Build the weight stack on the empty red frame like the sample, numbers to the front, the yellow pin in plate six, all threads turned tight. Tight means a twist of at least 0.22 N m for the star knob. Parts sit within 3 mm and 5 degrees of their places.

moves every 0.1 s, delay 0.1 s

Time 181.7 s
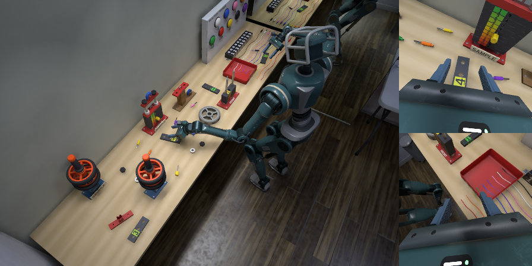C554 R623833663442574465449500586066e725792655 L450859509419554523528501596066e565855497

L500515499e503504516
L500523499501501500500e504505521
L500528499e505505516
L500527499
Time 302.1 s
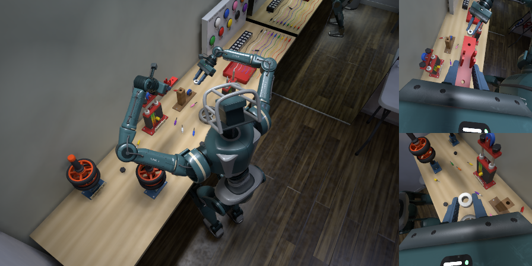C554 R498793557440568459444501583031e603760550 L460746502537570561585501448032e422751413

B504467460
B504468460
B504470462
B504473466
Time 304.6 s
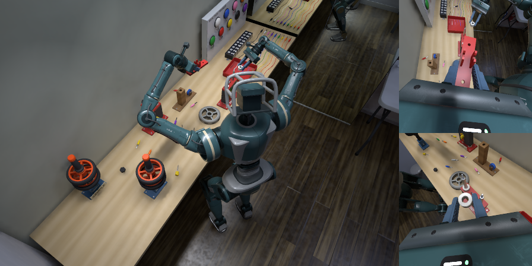C554 R565806599435568467455500589031e641768553 L493746533548570552573501432032e436751451

R493501506
R487503512
R483505516
R482507516
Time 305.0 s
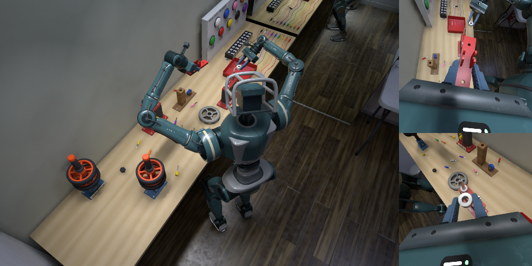C554 R562807602435568467455500589031e637768556 L494746533548570552573501432032e436751451

R487512512
R493516507
R498517503500500500500
R500516500
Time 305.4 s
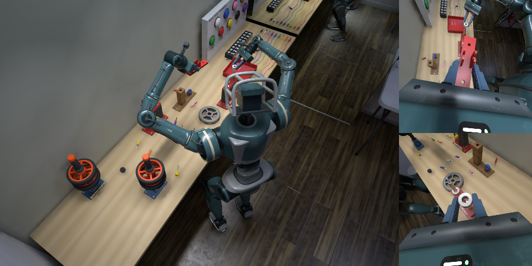C554 R556813607435568467455500589031e628772560 L493746533548570552573501432032e436751451

R500514500
R500514500
R500520500
R500527500
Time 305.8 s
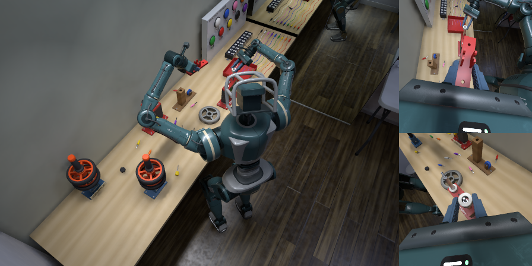C554 R556820607435568466454501589031e628775560 L493746533548570552573501432032e436751451

R500531500
R500531501
R500524501
R500516501
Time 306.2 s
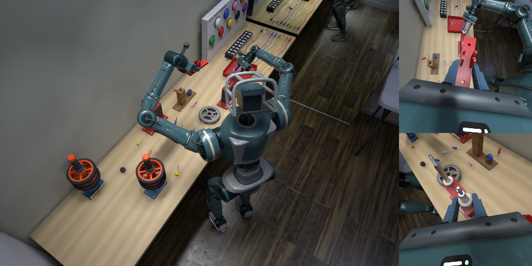C554 R556833607435568466454501589031e628781561 L493746533548570552573501432032e436751451

R500512500
R500509500
R500505500
hold
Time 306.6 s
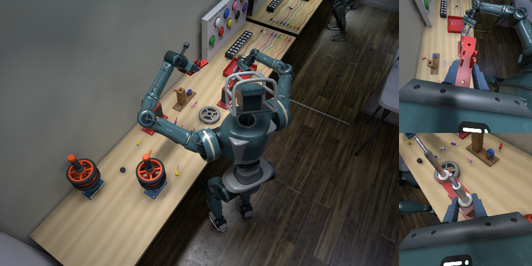C554 R556838607435568466454501589031e628783561 L493746533548570552573501432032e436751451

hold
R501500500500500500519
R501500500500500500523
hold
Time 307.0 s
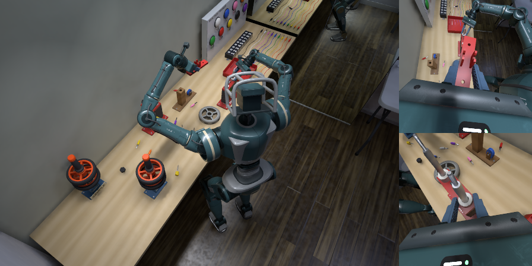C554 R556838607435568466454501589043e628783561 L493746533548570552573501432032e436751451

R500499500
hold
R501498500 L501500500
R505494502 L505504504
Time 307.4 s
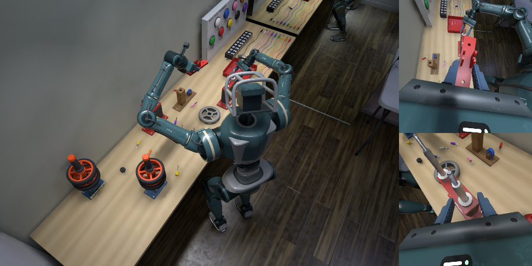C554 R556837607435568466454501589054e628783561 L494746533548570552573501432032e436751451

R511488505 L510509508e503496503
R515483508 L516515513e505492502
R519479507501501498500 L521521517e508489504
R524475499502503495500 L527527522e511486509
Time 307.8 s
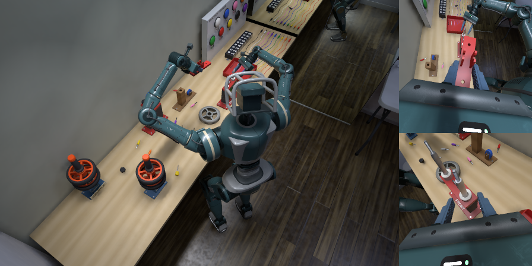C554 R561832610435569467455501589054e629781561 L499752537548570552573501432032e437749452

R529472490504505492500 L532532526e515483514
R532471480505507489500 L535534528e521480517
R532472470505508487500 L536535529500499500500e526479520
R531475463504509487500 L536535529500497499500e533474521
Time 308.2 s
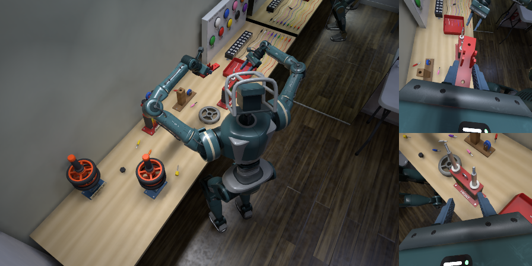C554 R574819604443579477463500593054e642773554 L513767550548570552573501432032e444742458

R529479461504508487500 L535534529501496499500e541472521
R525483463503507488500e530507474 L536535530501495499500e548473524
R520487469502506490500 L535534530501494499500e552479527
R514491478501504493500 L535534530501494499500e554486529
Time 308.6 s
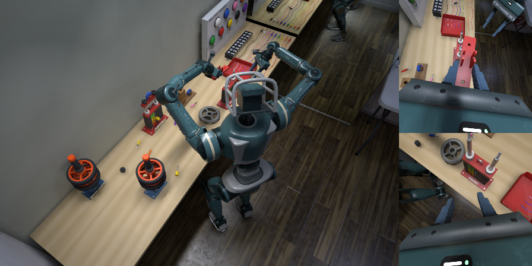C554 R586810588456589488474500597054e659771540 L529783563545570555577500436032e461731469

R508494485500502496500 L535534529501494499500e555495530
R503497492 L534533528501494499500e553502529
R501499497 L532530526501495499500e549507527
L527525522501496499500
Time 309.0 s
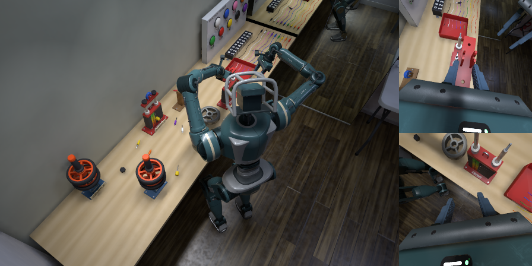C554 R589808583460591490477500597054e664774536 L545800577541569560583500444032e490729485

L522520518501497499500
L516513512501498499500
L511508508500498499500
L505503504
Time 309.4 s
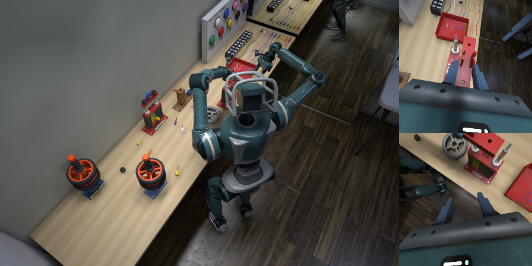C554 R589808583460591490477500597054e664774536 L553807583539569561585499447032e500733491

hold
L500498500501500500500
hold
L500499500
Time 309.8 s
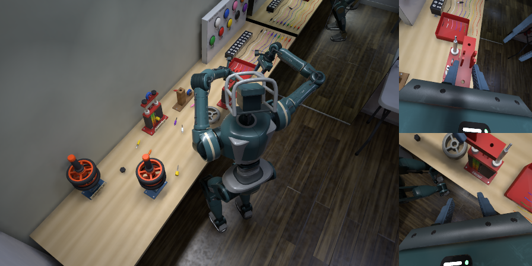C554 R589808583460591490477500597054e664774536 L553807584538569562585500447032e501733492

L497499507
L495499514501501500500
L493499520
L492499522501500500500
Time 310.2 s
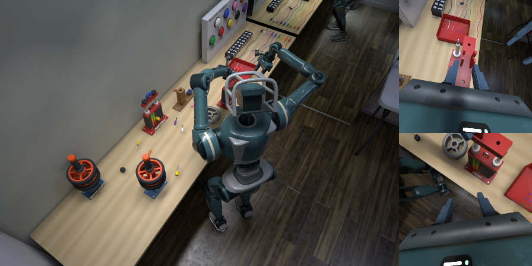C554 R589808583460591490477500597054e664774536 L552807588539569561584500446032e499736494

L493500519e492516512
L496502514502501500500
R500499500 L497503508
L499504502501500500500
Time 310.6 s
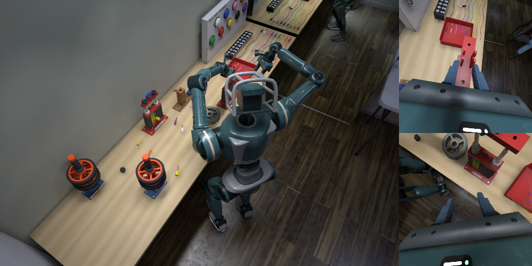C554 R589808583460591490477500597054e664774536 L549809596539568562584501446032e496743499

L500505500
L501504499
L500502499
hold
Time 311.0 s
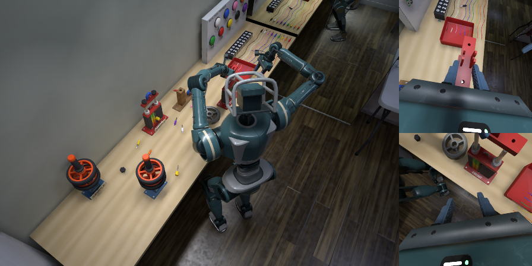C554 R589808583460591490477500597054e664774536 L549811596539568562584502446032e496744500

hold
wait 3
L501498500
hold
hold
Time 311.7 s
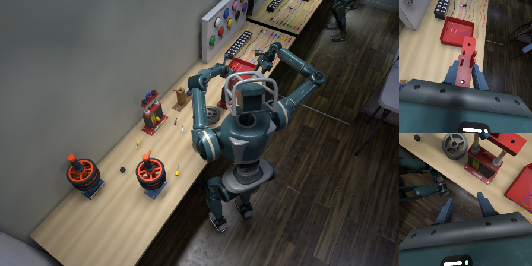C554 R589808583460591490477500597054e664774536 L549811596538568562584502446032e497744500

hold
L500502499
L500505499
L500508499
L501507500
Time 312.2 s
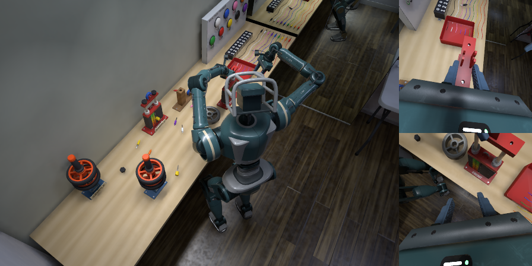C554 R589808583460591490477500597054e664774536 L549813596538568562584502446032e496744500

L501506500
L500505499
hold
hold
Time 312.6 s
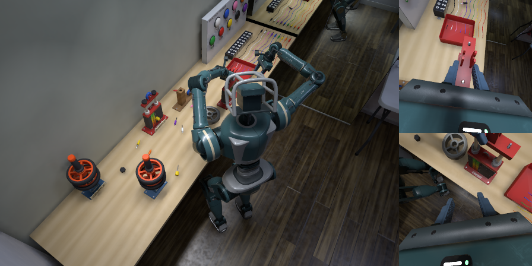C554 R589808583460591490477500597054e664774536 L549816596538568562584502446032e497746501

L501500499499500500518
L500500499499500500522
hold
hold
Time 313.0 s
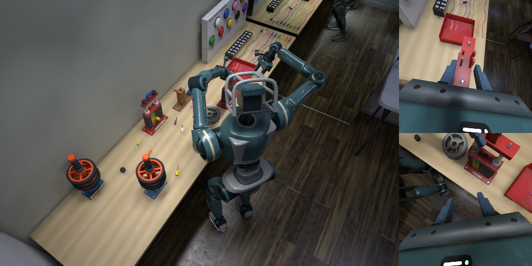C554 R589808583460591490477500597054e664774536 L549815596538569562584501446046e497746501

hold
L500499499
L497494495
L493487490
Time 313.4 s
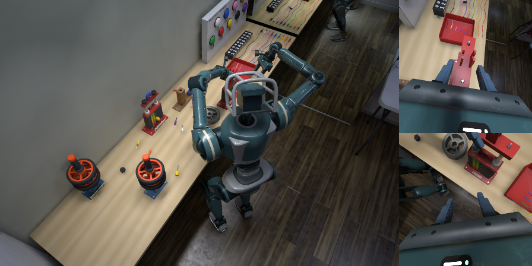C554 R589808583460591490477500597054e664774536 L548814595538569562584501446054e496745500

L490483485500502500500
L487480482499504501500
L480481476496509503500
L472482470494516505500
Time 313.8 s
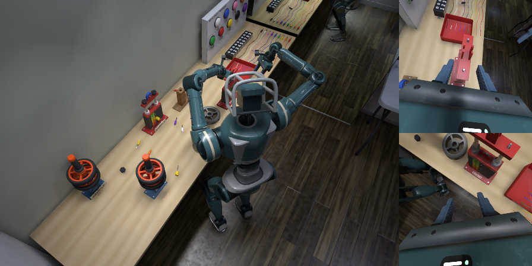C554 R589808583460591490477500597054e664774536 L542806586541571558580502441054e486739494

L463485466493521506500e440512486
L457489464492524508500e440522487
L454494464493525509500
L452498465493526510500
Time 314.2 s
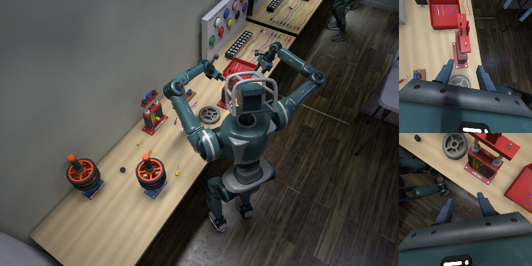C554 R589808583460591490477500597054e664774536 L525801571548581534556502417054e462745487

L452501467494526511500e470520490
L450502468495526511500e476516490
L449504468496526511500e481509487
L450504468497524511500e484504485
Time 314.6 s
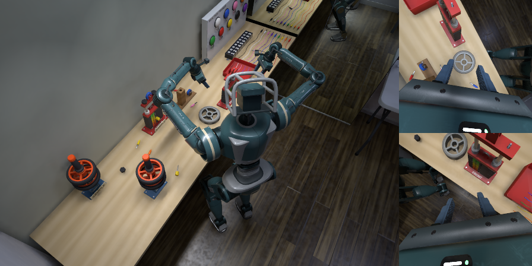C554 R589808583460591490477500597054e664774536 L503802556543590511519502402054e451751481

L455504472498520510500e486502485
L462503476499517508500e488502486
L472502483499512506500e491501489
L482501489499507504500
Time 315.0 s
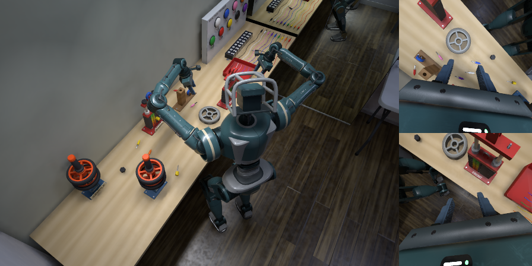C554 R589808583460591490477500597054e664774536 L487803545533595500494502400054e445752474

L491501495
hold
L500500500500500500500
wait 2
B499503503
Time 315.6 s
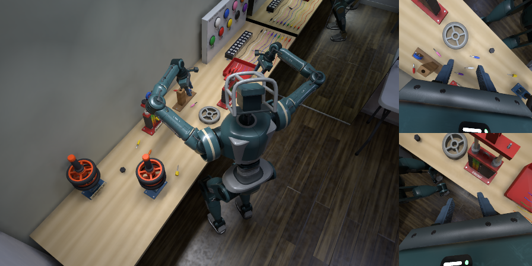C554 R589808583460591490477500597054e664773536 L485803544531595498491501400054e444752473

B498509508
B496515515
B495521520
B494526524
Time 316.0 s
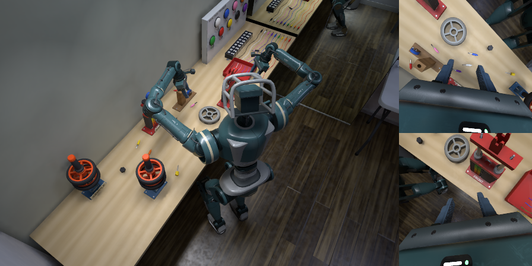C554 R579808580460591489473500596054e655773536 L476803537531595499495501400054e439752465

B492530528
B491533532
B491534533
B491534533
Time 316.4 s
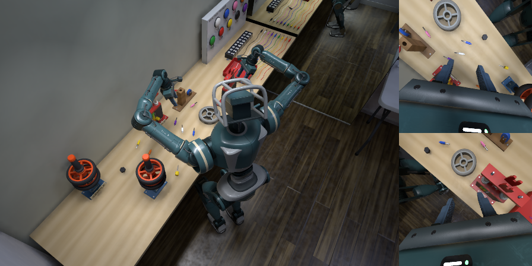C554 R559808573461591485465500594054e642773536 L460803521531595502504501400054e430752449

B491533531
B492531529
B493527527
B494523523
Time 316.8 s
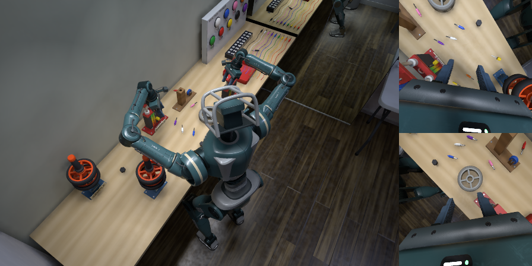C554 R534808561463591482456500590054e618773532 L441803499531595505514501401054e418752422

B495518518
B497513512
B499506506
hold
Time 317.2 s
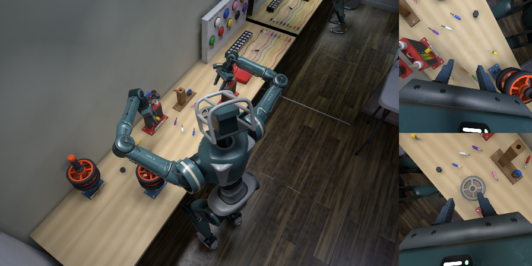C554 R526808556464591480452500588054e610773531 L435803490531595507518501402054e415752413

hold
hold
hold
hold
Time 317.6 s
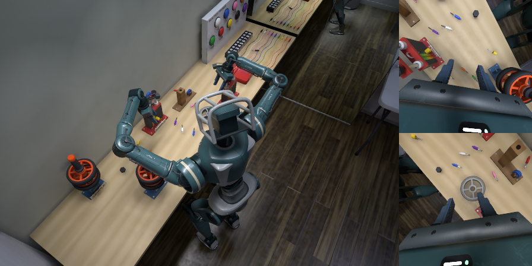C554 R526808556464591480452500588054e610773531 L435803491530595507518501402054e415752412

hold
L495505496
L488512491
L481519486
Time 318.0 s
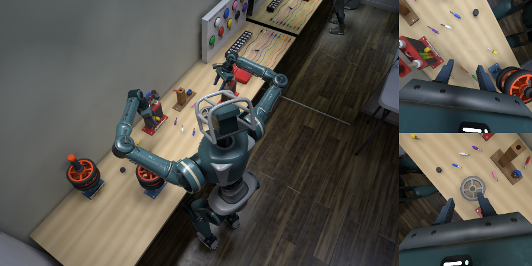C554 R526808556464591480452500588054e610773531 L433805489530595507518501402054e413754410

L475525482
L470530478
L467533476e490515477
L465535475500499502500
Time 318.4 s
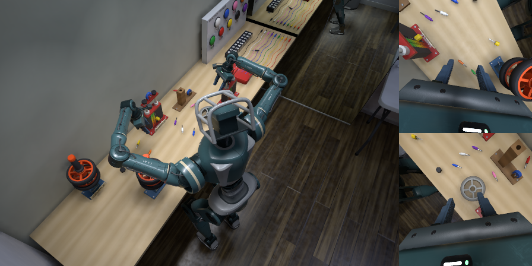C554 R526808556464591480452500588054e610773531 L422816481531595507518501402054e410759404

L464535475499499504500
L463536475499498506500
L462536475499497508500
L463535475498497510500e497509484
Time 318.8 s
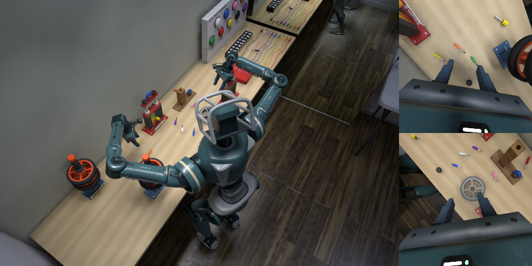C554 R526808556464591480452500588054e610774531 L404834468522597506521501402054e406768392

L463535476498497511500
L463535476498497510500e497516485
L463535476498496509500e497519486
L467530479499497508500
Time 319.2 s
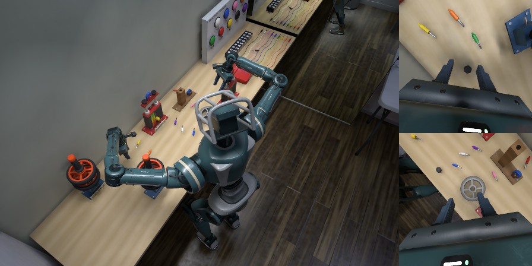C554 R526808556464591480452500588054e610773531 L388850457507600504525502403054e405774386

L474524482499498507500
L482518487499499505500e499512493
L488512492499499503500e499511496
L493506496
